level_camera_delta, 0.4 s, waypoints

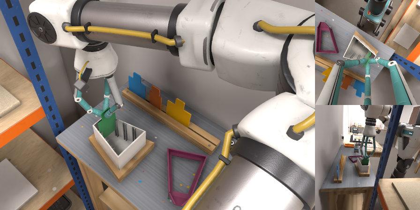R -104 516 413, 0 100 0, -78 0 63, 0, tips 0 -7 199, 4 3 198, -3 3 199. Camera 1503, 3 76 65, 100 -4 0

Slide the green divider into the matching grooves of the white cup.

R500536500501500501535t501524490i473483485m525477483
